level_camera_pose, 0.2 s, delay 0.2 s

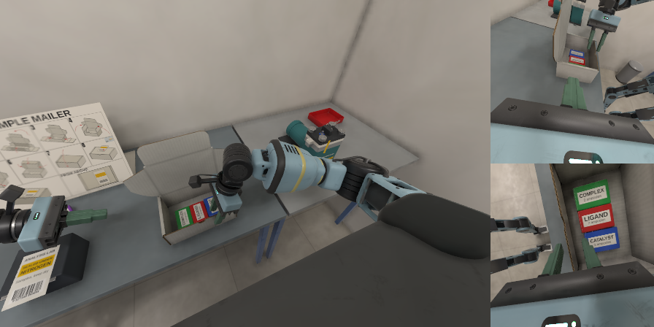R -89 482 244, -34 93 -16, -42 0 91, 36. L -375 415 209, 83 41 38, 42 0 -91, 0. Base. Camera 1333, 0 73 69, 100 0 0
R478621311466593484458500591036 L406604302583541538542500409000 B500500500

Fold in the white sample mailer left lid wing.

R476627310466593485458500591000 L409605321587527540542500409000
